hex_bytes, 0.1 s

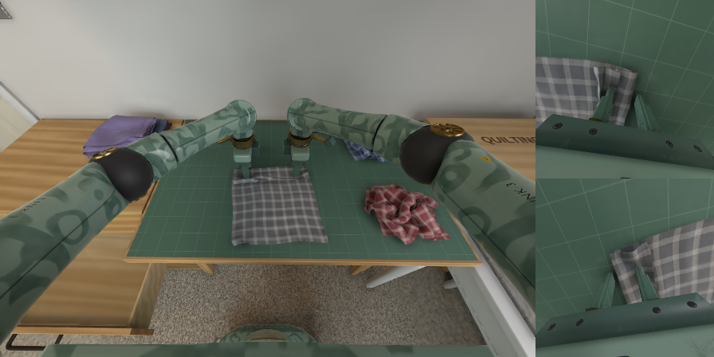R 92 506 445, 0 100 1, 0 1 -100, 37. L -70 506 439, 0 100 0, 1 0 100, 37. Base. Head 0 52. Camera 1323, 0 78 62, 100 0 0

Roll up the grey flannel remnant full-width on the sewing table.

800801808800800800A90800800800800800800AA2800800800800800
